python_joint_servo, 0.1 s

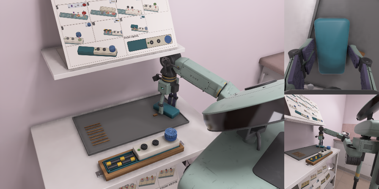R joints 88 108 -74 89 -72 105 7, 620 -331 891, 0 0 -100, 0 100 0, 67. Torso joints 495. Base. Camera 38 475 1611, 56 -62 -55, -73 -68 1
arm.servo_j([1.529, 1.883, -1.300, 1.560, -1.249, 1.831, 0.121])
arm.gripper.move(0.067)
torso.move(0.495)
base.move(0.000, 0.000, 0.000)

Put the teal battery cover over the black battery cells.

arm.servo_j([1.527, 1.883, -1.301, 1.557, -1.250, 1.832, 0.119])
arm.gripper.move(0.052)
